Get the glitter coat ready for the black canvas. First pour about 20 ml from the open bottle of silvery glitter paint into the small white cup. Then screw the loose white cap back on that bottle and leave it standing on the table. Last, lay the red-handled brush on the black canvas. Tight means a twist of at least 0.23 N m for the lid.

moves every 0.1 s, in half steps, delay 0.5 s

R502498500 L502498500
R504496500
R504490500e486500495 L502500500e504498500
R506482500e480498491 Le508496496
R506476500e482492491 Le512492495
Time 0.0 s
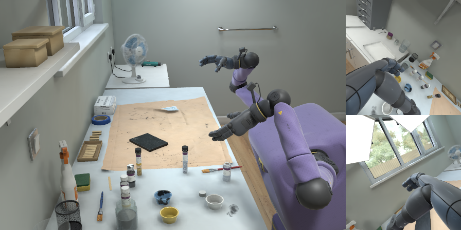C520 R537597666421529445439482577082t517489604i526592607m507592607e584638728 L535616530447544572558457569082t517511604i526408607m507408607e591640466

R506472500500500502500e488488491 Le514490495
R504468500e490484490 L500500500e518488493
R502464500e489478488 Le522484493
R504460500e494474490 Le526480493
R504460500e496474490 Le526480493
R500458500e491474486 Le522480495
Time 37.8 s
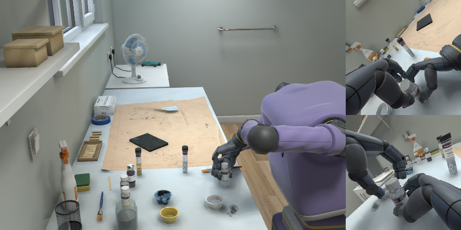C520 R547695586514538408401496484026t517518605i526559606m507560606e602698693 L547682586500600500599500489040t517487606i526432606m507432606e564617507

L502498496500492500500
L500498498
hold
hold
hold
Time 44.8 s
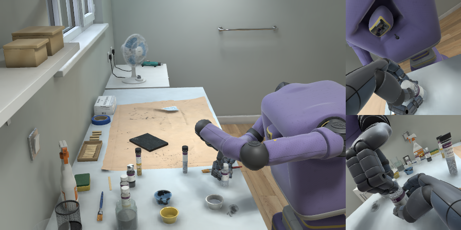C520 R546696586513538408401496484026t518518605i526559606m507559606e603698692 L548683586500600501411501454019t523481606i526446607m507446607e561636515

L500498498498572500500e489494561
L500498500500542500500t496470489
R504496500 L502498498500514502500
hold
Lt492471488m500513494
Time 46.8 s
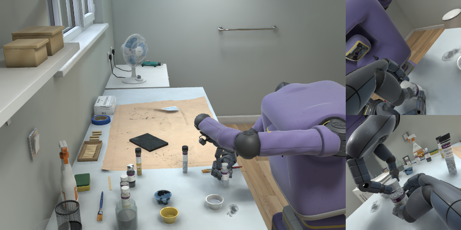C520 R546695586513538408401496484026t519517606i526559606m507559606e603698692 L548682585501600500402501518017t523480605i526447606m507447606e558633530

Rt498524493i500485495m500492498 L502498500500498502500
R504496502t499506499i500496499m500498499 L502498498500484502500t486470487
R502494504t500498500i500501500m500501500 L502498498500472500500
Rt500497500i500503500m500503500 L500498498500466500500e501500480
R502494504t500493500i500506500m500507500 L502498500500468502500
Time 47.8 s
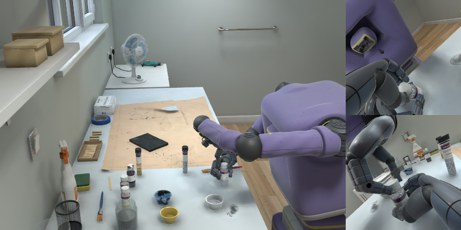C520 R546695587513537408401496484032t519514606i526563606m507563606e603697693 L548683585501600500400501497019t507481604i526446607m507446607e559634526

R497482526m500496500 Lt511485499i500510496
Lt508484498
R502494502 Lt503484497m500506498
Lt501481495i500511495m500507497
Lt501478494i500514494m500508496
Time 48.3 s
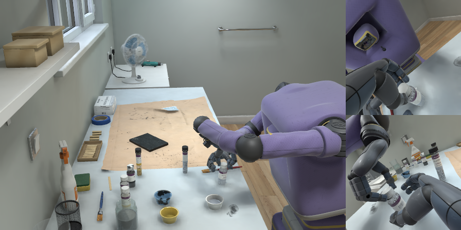C520 R545690596514537408402496483059t517504606i526579606m507579606e601692702 L548683585500600500400500492020t506482604i526447606m507447606e559633525

Lt500483496i500511495m500507497
Lt500485497i500510496
hold
Lt501484497
Lm500506498
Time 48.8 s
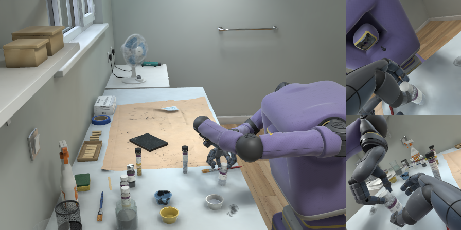C520 R545688599514537408402496483055t517505606i526576606m507576606e601690705 L548683585500600500400500492020t514482605i526447606m507446607e559633525

hold
R500498500502498504500t500505500i500495500m500495500 L500498502500496500500t501489498i500507497m500504498
R494500504506488510500 L496500506500490500500t500498500i500502500m500501500
R488500511511478516500i500495500m500495500 L494502510500486500500t500502500i500498500m500498500
R487500517513474519500t500504500i500495500m500495500 Lt499503500i500496500m500496500
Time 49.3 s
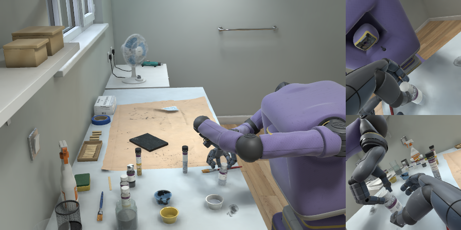C520 R545688599514537408402496483055t517505606i526576606m507576606e601690705 L548683585500600500400500492020t514483605i526447606m507447606e559633525

R487500517515472521500t500504500i500495500m500495500 Lt500505500i500491500m500491500
R487498517517472523500t500504500i500497500m500497500 L502496498t501511500i500486500m500484500
R489498515517472523500t500504500i500497500 L502486498t502507500m500488500
R493498512515472521500t501512498i500491498m500495499 L502476500t502501500
R495498512515472521500t500503500i500497500m500498500 L502474500
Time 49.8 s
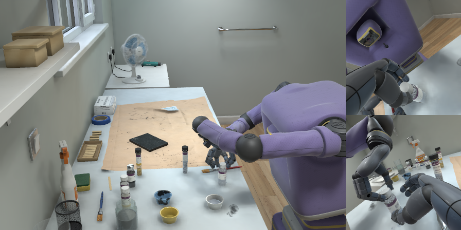C520 R543689601521544413405489472045t517509606i526570606m507570606e595683709 L546683587500600500401500485024t514485606i526445607m507445607e559634525

R499500514517466525500t500498500i500502500m500502500 L504466498502490500500t501497500
R499500516521456533500i500504501m500504501 L504454498502476500500e503476482
R503500516526452537500 L502456498500458500500e507476468
R507500518526452539500 L502468498500444500500e508484458
R511502518526450537500 L502478498500436500500e512490447
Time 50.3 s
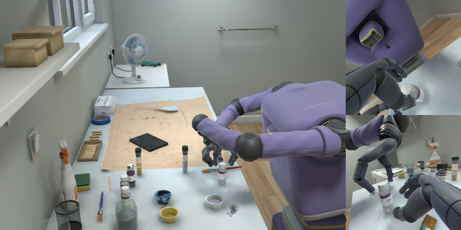C520 R540690606531561427419477446029t517519605i526563606m507563606e583665714 L546680587500600500401500485046t516492606i526430607m507430607e559633525

R517502515526450537500 L502480498500432500500e514490447
R521504515526452537500 L500482496504432500500e518492443
R527502515526452537500 L496482492508434498500e521492441
R531502515526454535500 L491484484512434493500
R533504513523456533500 L485486477518434491500
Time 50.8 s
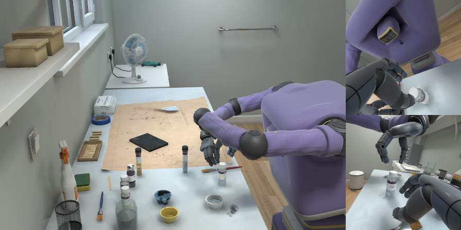C520 R540692611532584457457472414036t517514605i526567607m507567607e578663711 L546671587500600500413500452044t517490606i526430607m507430607e560628518

R528504509519464529500 L481488473522436489500
R524502507513474521500 L479488473524438489500e539510436
R514500503509484512500 L481488475524438491500e543502438
R506498502 L481488475524436491500e546496442
L481490473524436489500e544492450
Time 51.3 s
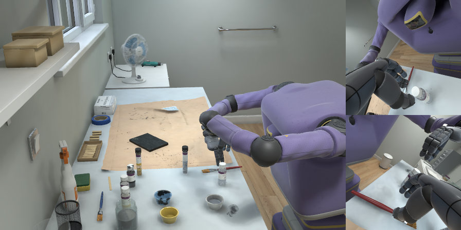C520 R545694617512599490507489401036t517514605i526567607m507567607e573657707 L545667585502600506458507409044t517490606i526430607m507430607e566625501

L481488475522436489500e542480458
L485490479518446491500e533472473
L491492486516460495500e521462487
L491494488512468495500e516468491
L493494488510470494500e512486493
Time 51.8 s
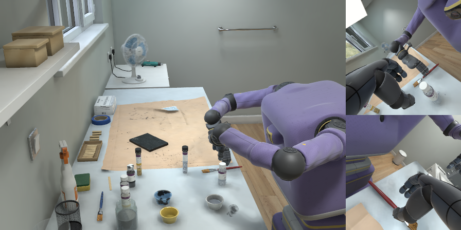C520 R549694618500600500525501403036t517514605i526567607m507567607e571655706 L539665578501596529518529406044t517490606i526430607m507430607e578626483

L496492490512468493500e510520490
L493494488514466495500e511554481
L489494486514462495500e511568481
L487492485514458493500e509560488
L485488483518450491500
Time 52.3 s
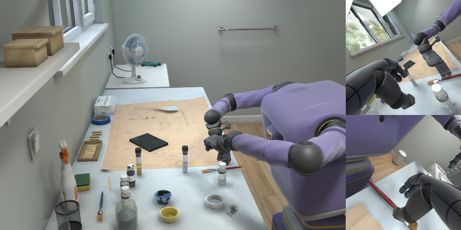C520 R549694618500600500525500403036t517514605i526567607m507567607e571655706 L534663574492591541556539427044t517490606i526430607m507430607e586618476

L481488479522440491500
L473488477524436491500
L471488479524436491500
L481488481524438491500e473520523
L491488480522444491500
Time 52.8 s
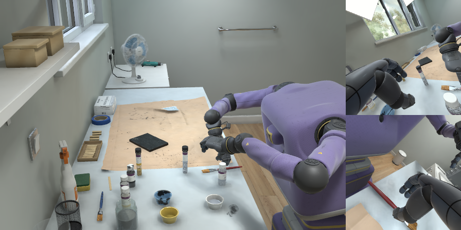C520 R549694618500600500525500403036t517514605i526567607m507567607e571655706 L531661570481586547580542456044t517490606i526430607m507430607e590630471

L497490484516456493500
L499494488510468496500
hold
L504498500502496500500
L504498500
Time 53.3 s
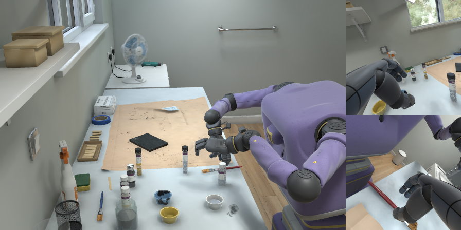C520 R549694618500600500525500403036t517514605i526567607m507567607e571655706 L524658564460578548592537516044t517490606i526430607m507430607e587640474

hold
R502500500500502500500t500505500i500495500m500495500
R502508500500508500500t500510499i500493499m500496499
R502518500500512500500t500504500i500496500m500496500
R502528500500510500500t501512498i500492498m500496499
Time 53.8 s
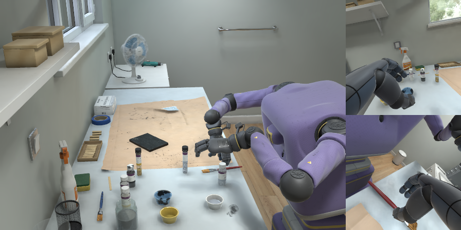C520 R549694618500600500525500403036t517514605i526567607m507567607e571655706 L524658562453576545587532536044t517490606i526430607m507430607e583642478

R502534500500506500500t500499500i500499500m500499500
R502530500t500508498i500493498m500497499
R502522500t499494501i500502501m500502501
hold
R502500500
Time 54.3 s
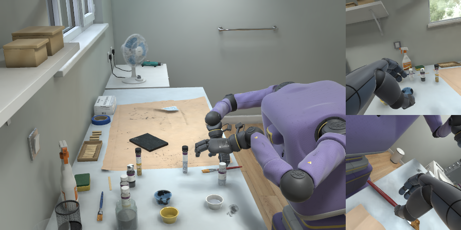C520 R549697618500600500519500402025t517521605i526562606m507562606e571656707 L524658562453576545588532536044t517490606i526430607m507430607e583642478

Rt500496501
Rm500502500
Rt500504500i500495500m500496500
R502500500i500495500
R502498500t500505500m500495500
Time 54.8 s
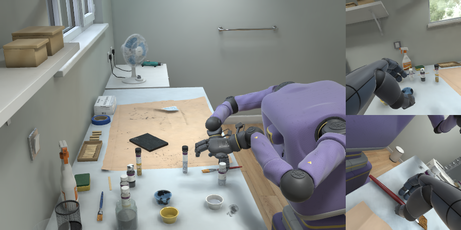C520 R549703618500600500517500401022t517522605i526560606m507560606e573659707 L524658562453576545588532536044t517490606i526430607m507430607e583642478

Rt500504500i500495500m500495500
Rt500504500i500495500m500495500
Rt500504500i500495500m500495500
Rt500504500i500495500m500495500
Rt500505500i500495500m500495500
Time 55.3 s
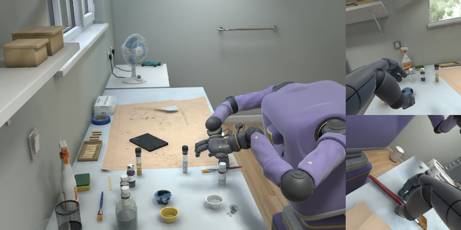C520 R549703618500600500517500401018t517522605i526557606m507557606e573659707 L524658562453576545588532536044t517490606i526430607m507430607e583642478

Rt500500499i500499500m500497500
Rt501507498i500496498m500498499
Rt501514496i500493496m500497498
Rt502519493i500490494m500495497
Rt502518494
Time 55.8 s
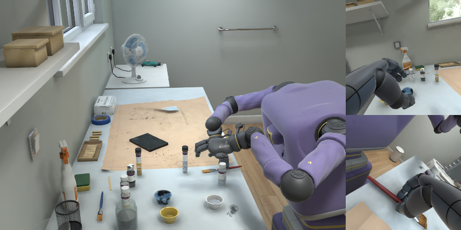C520 R549703618500600500517500401008t517526606i526550607m507550607e573659707 L524658562453576545588532536044t517490606i526430607m507430607e583642478

Ri500488495m500494498
hold
hold
hold
hold
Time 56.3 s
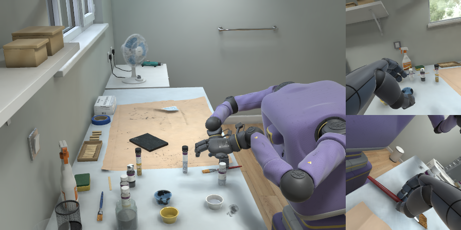C520 R549703618500600500517500401005t517528605i526549606m507549606e573659707 L524658562453576545588532536044t517490606i526430607m507430607e583642478

hold
hold
R502500500
hold
hold
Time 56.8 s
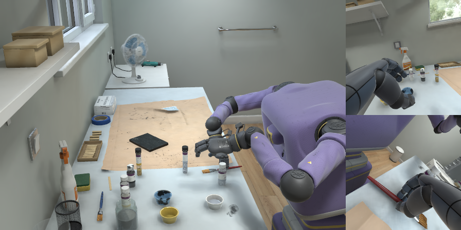C520 R549703618500600500517500401005t517528605i526549607m507549607e573659707 L524658562453576545588532536044t517490606i526430607m507430607e583642478

R502492502
R502480502
R500462500
R494452504500504500500
R471454527500518500500
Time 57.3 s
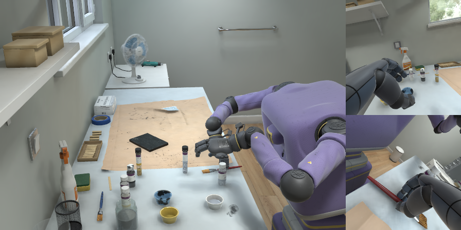C520 R549703618500600500517500401005t517528605i526549607m507549607e573659707 L524658562453576545588532536044t517490606i526430607m507430607e583642478

R446460550500532500500
R429468565500542500500 L502498502
R419476572500546500500
R417482574500548502500
R417484574500548502500
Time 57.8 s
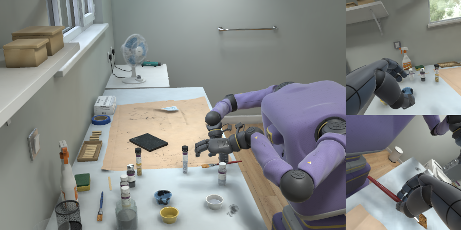C520 R547695619500600500514500401005t517528605i526549607m507549607e572656707 L524658562453576545588532536044t517490606i526430607m507430607e583642478

R417484574500548500500
R417488574502548500500e502482508
R417490574502548502500
R417492574500548502500
R417494574500548500500
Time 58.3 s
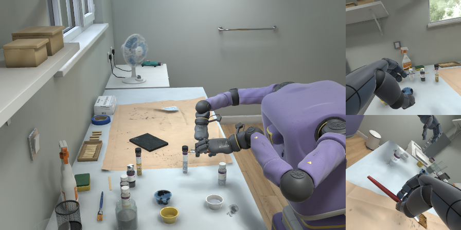C520 R527689637500600500474500404005t517528605i526549607m507549607e577651716 L524658562453576545588532536044t517490606i526430607m507430607e583642478

R417496574502548500500
R419500572502548502500
R419502572500548502500
R417504574500548502500
R417504572502548502500
